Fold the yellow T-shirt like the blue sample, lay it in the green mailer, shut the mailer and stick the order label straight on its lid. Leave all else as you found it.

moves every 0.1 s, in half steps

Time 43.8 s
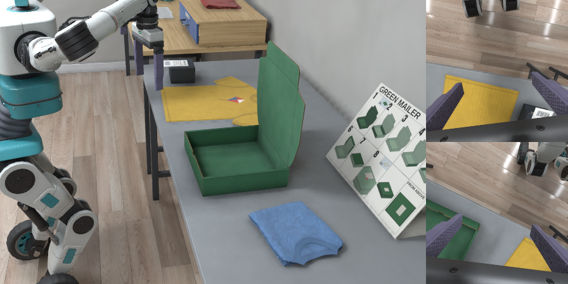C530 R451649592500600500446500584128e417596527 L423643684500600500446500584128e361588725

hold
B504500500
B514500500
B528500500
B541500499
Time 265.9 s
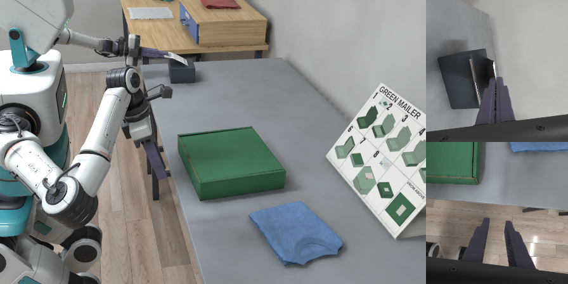C530 R471671497530595505518500402029e433645431 L453680747598515516515401503000e341641684

L507480496501500493500
L504480495502500495500
L504478495501500493500
L504480495501500493500
L505482497501500493500
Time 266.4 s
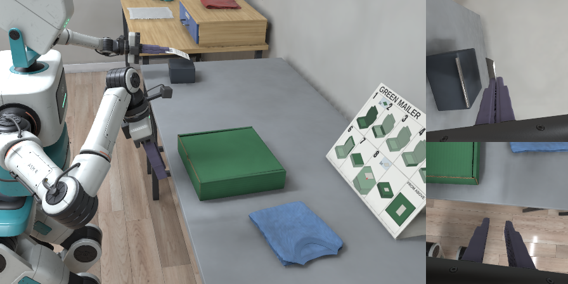C530 R471671497530595505518500402029e433645431 L454675746598509516509400502000e340641683

L505482497502500495500
L504488495503500496500
hold
hold
hold
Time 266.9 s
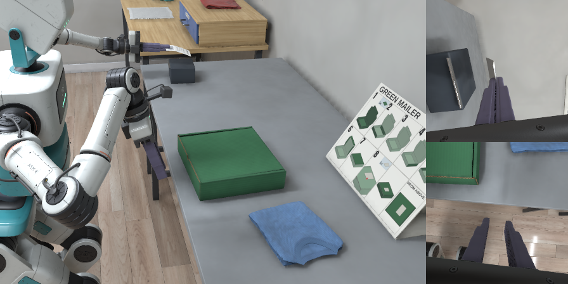C530 R471671497530595505518500402029e433645431 L455672745598506516506400501000e340641683

L517496473499500498500
L535492446500500496500
L541490436500498496500
L541490436500498496500
L540490434502500495500
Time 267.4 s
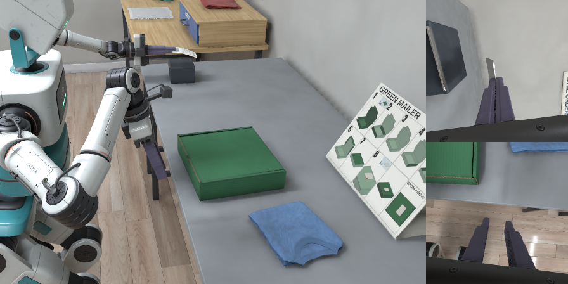C530 R471671497530595505518500402029e433645431 L463670732598503518502400501000e338641683

R504500500 L540490434502502495500
R524498499500498500500e500486500 L535494430501500497500
R546498498500496500500e501478502 L534496423
R557496497500496500500e504482503 L532498422500498500500
R560496498500496500500e509488509 L533498422500498500500
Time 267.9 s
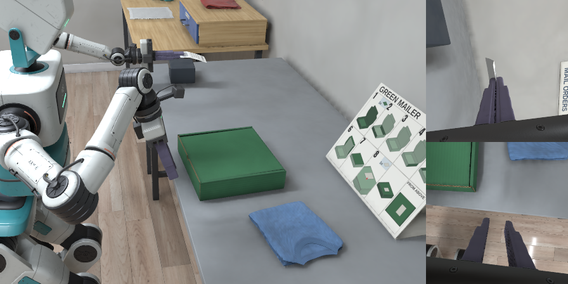C530 R479671497530595506520500402029e433642432 L473668712598500518500400501000e338643683

R560496498502496499500e515498515 L534498423500498500500
R557496497501494497500e517502516 L534496423500498500500e514498504
R557496497 L533498424e527508508
R557496497499496498500 L533500424502498499500
R558496499500494500500 L533500424500496500500
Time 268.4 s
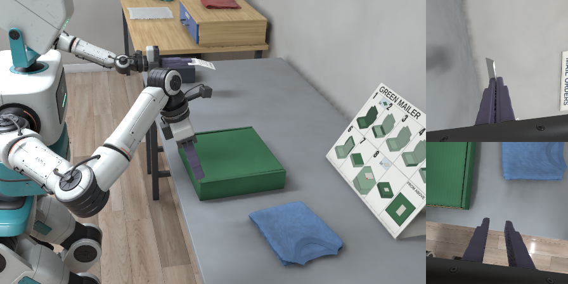C530 R496669496529595507525500403029e438642437 L482668690598500520500400501000e345645685

R557496497 L532498422
R557496497499496498500 L532498422
R556496500499496498500 L533500424500498500500
R546498510 L526500425501498502500
R535500520 L519500424
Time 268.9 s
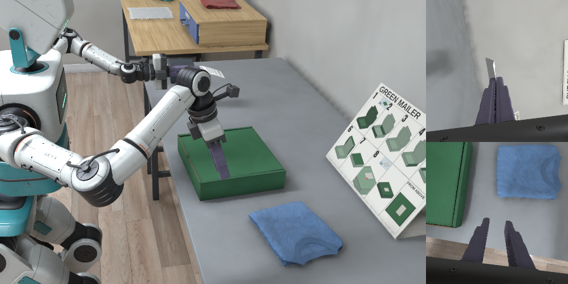C530 R511669496528595509528500404029e444641444 L491667669597501522501400501000e360648686

R529498525501500497500 L516500426499500503500
R529498525 L517502425498500505500
R529500525 L516502424
R529500525 L517502425499500503500
R529500525 L517502425499498503500e575508483
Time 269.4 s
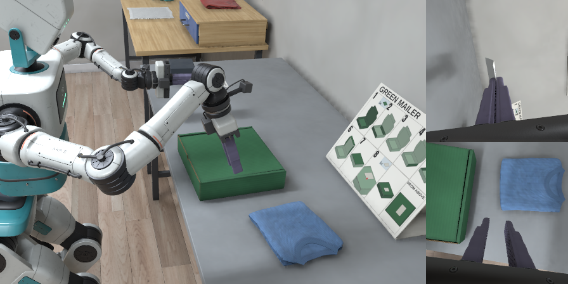C530 R519669503529595509528500404029e450639453 L495668648597504523504400501000e376652684

R529500525 L517500425499498503500e580504476
R529500525 L516500424498500505500
R529500525 L517502425
R529500525 L517500425499500503500
R529500525 L517502425500498504500
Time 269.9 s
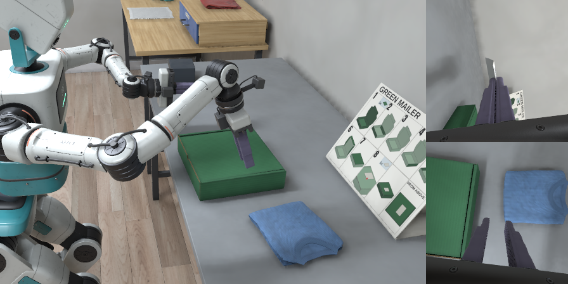C530 R527669510529595509528500404029e454637463 L500668627597508523508400502000e397654676

R529500525 L516502426e572506453
R528500528 L515502425499500503500
R520502542 L514506423497500504500
R511504555 L512514424498498505500
R508504559 L512516424498498505500
